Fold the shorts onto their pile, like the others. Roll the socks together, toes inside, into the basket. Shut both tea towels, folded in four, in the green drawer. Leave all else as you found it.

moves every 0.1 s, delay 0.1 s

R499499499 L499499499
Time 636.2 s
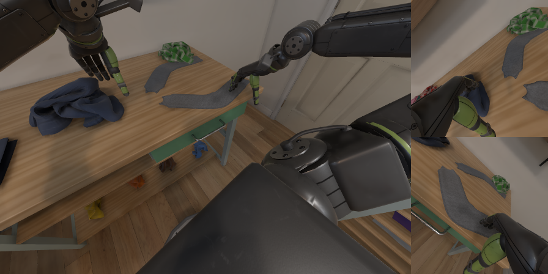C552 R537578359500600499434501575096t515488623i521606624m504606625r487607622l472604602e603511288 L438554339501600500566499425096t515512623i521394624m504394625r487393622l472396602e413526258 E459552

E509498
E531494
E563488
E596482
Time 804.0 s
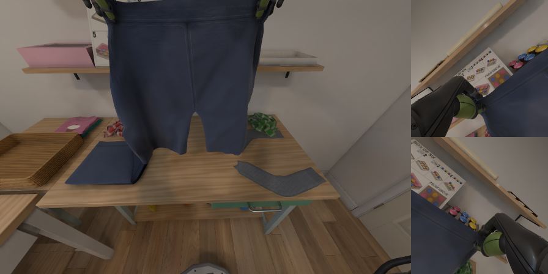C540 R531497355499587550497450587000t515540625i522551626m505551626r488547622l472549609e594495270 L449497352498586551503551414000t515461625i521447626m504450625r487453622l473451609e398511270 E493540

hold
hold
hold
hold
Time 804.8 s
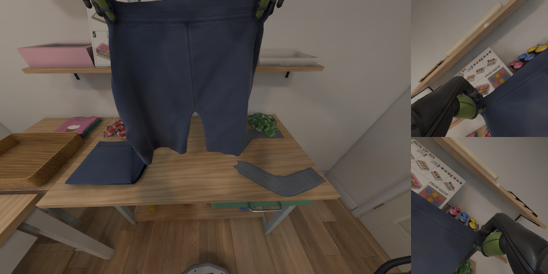C540 R531497355499587550497450587000t515540625i522551626m505551626r488547622l472549609e594495270 L449497352498586551503551414000t515461625i521447626m504450625r487453622l473451609e398511270 E493540

hold
hold
hold
hold
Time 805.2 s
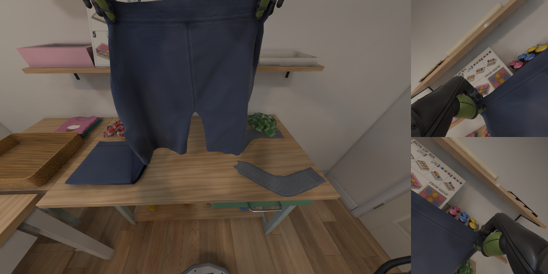C540 R531497355499587550497450587000t515540625i522551626m505551626r488547622l472549609e594495270 L449497352498586551503551414000t515461625i521447626m504450625r487453622l473451609e398511270 E493540

hold
hold
hold
hold
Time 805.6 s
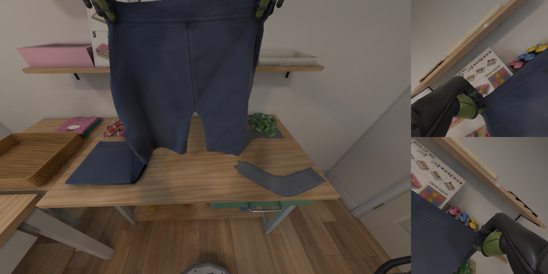C540 R531497355499587550497450587000t515540625i522551626m505551626r488547622l472549609e594495270 L449497352498586551503551414000t515461625i521447626m504450625r487453622l473451609e398511270 E493540

hold
hold
hold
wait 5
R502496498 L498496499
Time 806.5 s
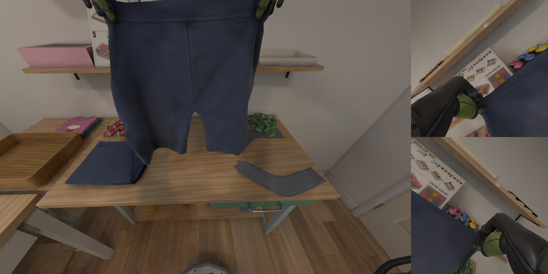C540 R531497355499587550497450587000t515540625i522551626m505551626r488547622l472549609e594495270 L449497352498586551503551414000t515461625i521447626m504450625r487453622l473451609e398511270 E493540

R502490498e501492501 L498489499e500491500
R501481498e501483501 L498481498e500483500
R501477499e501479501 L499476498e500478500
R501479499e501480501 L498480498e499480501
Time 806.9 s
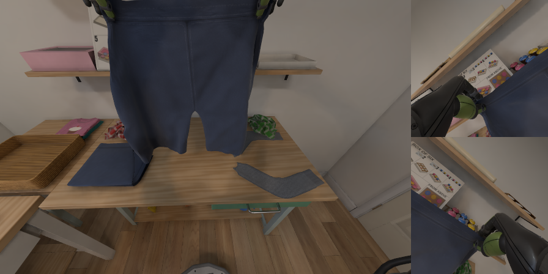C540 R531497355498587550497450587000t515540625i522551626m505551626r488547622l472549609e594496270 L448497352498586551503551414000t515461625i521447626m504450625r487453622l473451609e398512270 E493540

R502485499e501486501 L498485498e499486500
hold
hold
hold
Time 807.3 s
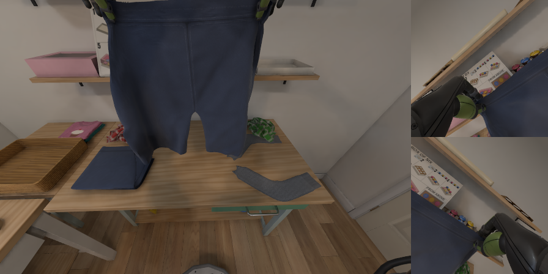C540 R531497355499587550497450587000t515540625i522551626m505551626r488547622l472549609e594495270 L448497352498586550503551414000t515461625i521447626m504450625r487453622l473451609e398511269 E493540

hold
hold
hold
R509501494503501500500 L508501497502501500500
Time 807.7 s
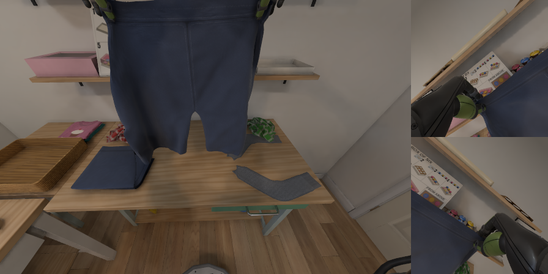C540 R531497355499587550497450587000t515540625i522551626m505551626r488547622l472549609e594495270 L448497352498586551503551414000t515461625i521447626m504450625r487453622l473451609e398511270 E493540

R518504489505502500500 L517504495504502500500
R523505486505502500500 L522506493505502500500
R523506486505503500500 L523506493506502500500
R522506486506503500500 L522506494506502499500
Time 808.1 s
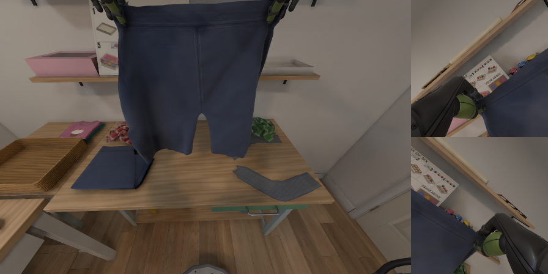C540 R538499351500583555499445583000t515540625i522551626m505551626r488547622l472549609e600498267 L456499350500583555500555417000t515461625i521447626m504450625r487453622l473451609e398512270 E493540

R521506487506502499500 L521506494505502499500
R520506488505502499500 L521506494505502500500
R519506487505503500500 L521506494505502500500e504499503
R519506487505503500500 L521506494505503499500e504499503
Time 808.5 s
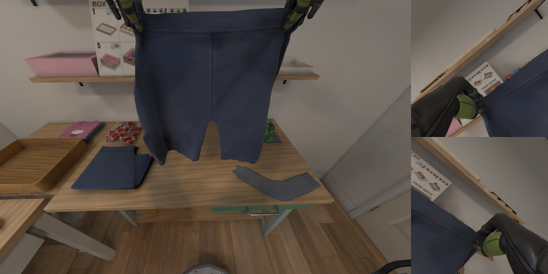C540 R547502347503578562502438578000t515540625i522551626m505551626r488547622l472549609e609503262 L465502349502579562498562421000t515461625i521447626m504450625r487453622l473451609e399513272 E493540

R520505487505502499500 L521506493505503499500
R520505487505502499500 L521506494505502500500
R519506487505502500500 L521506494506502500500
R519506487505503500500 L521506494506503500500
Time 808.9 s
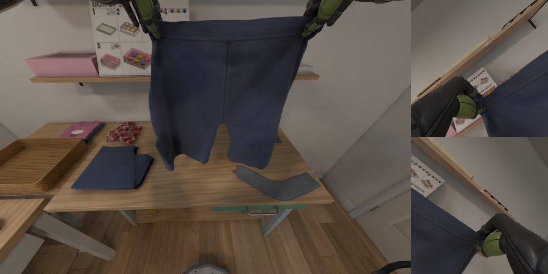C540 R556505342505573568504432573000t515540625i522551626m505551626r488547622l472549609e616510257 L475505347505574567496568426000t515461625i521447626m504450625r487453622l473451609e401512274 E493540

R519506487505503499500 L521506494505503499500
R518506487505502499500 L521506494505502499500
R518506487505502500500 L520506494505502500500e510498506
R519506487505503500500 L520506494505502500500e510498506
